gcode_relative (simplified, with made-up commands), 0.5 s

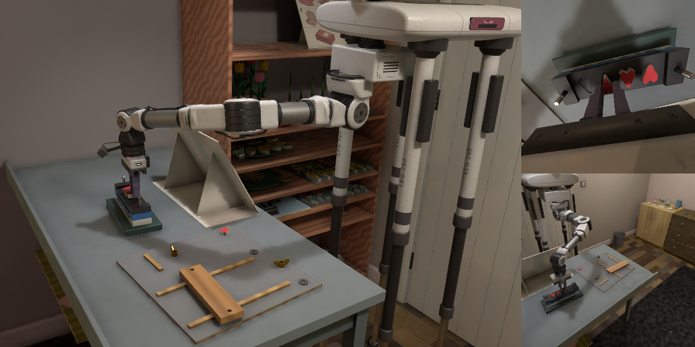R 808 -252 90, 0 0 -100, 1 -100 0, 17. Base. Camera 1135 1133 677, -45 -82 -35, -88 47 3

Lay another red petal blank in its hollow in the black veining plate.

G91 G1 X0.5 Y0.1 Z-6.3 A0.0 B0.0 C0.0 S32.3
